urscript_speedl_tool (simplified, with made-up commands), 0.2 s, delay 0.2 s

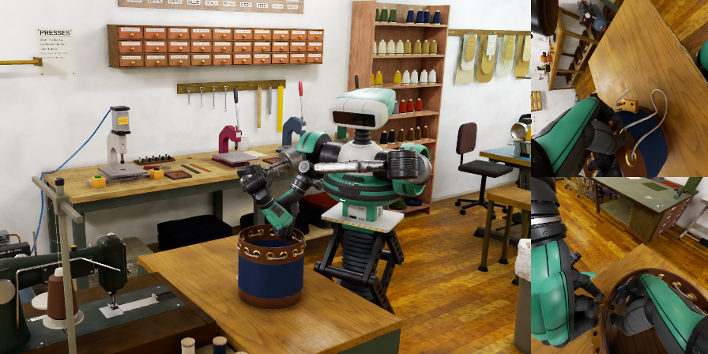R 68 669 1799, -1 88 48, 85 26 -46, 8, tips 15 30 125, 15 63 126, 6 43 74, -10 40 66, -21 39 59. L 86 669 1841, 2 82 -58, 82 -34 -45, 0, tips 16 -38 124, 17 -57 125, 7 -45 62, -10 -43 56, -22 -42 51. Base. Camera 1708, 0 25 97, 100 -2 0

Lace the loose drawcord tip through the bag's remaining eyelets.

right: speedl(in_tool([0.000, 0.000, 0.000, 0.00, 0.00, 0.00]), a=5)
right: rq_move(233)
right: set_thumb([0.000, 0.000, 0.000])
right: set_index([0.000, 0.000, 0.000])
right: set_middle([0.000, 0.000, 0.000])
right: set_ring([0.000, 0.000, 0.000])
right: set_little([0.000, 0.000, 0.000])
left: speedl(in_tool([-0.001, -0.001, 0.004, 0.00, 0.00, 0.00]), a=5)
left: rq_move(255)
left: set_thumb([0.000, 0.000, 0.000])
left: set_index([0.000, 0.000, 0.000])
left: set_middle([0.000, 0.000, 0.000])
left: set_ring([0.000, 0.000, 0.000])
left: set_little([0.000, 0.000, 0.000])
set_base([0.000, 0.000, 0.00])
